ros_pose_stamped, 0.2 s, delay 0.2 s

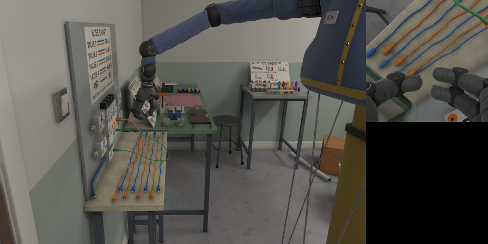R 736 -665 147, 11 -12 -99, 80 61 1, 13, tips 0 -18 158, 15 17 159, -15 17 160. Base. Camera 870 772 606, -22 -92 -32, -97 23 1
pose: {position: {x: 0.7361, y: -0.6654, z: 0.1466}, orientation: {x: 0.443, y: 0.893, z: -0.029, w: 0.076}}
gripper: {position: 0.0127}
thumb: {thumb_x: 0.0000, thumb_y: -0.0182, thumb_z: 0.1583}
index: {index_x: 0.0152, index_y: 0.0173, index_z: 0.1594}
middle: {middle_x: -0.0152, middle_y: 0.0167, middle_z: 0.1597}
base: {forward: 0.0000, left: 0.0000, turn_left: 0.000}

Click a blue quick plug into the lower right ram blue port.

pose: {position: {x: 0.6898, y: -0.7054, z: 0.1043}, orientation: {x: 0.578, y: 0.812, z: -0.042, w: 0.074}}
gripper: {position: 0.0125}
thumb: {thumb_x: 0.0000, thumb_y: -0.0181, thumb_z: 0.1583}
index: {index_x: 0.0152, index_y: 0.0179, index_z: 0.1594}
middle: {middle_x: -0.0152, middle_y: 0.0172, middle_z: 0.1599}
base: {forward: -0.0001, left: 0.0000, turn_left: 0.000}
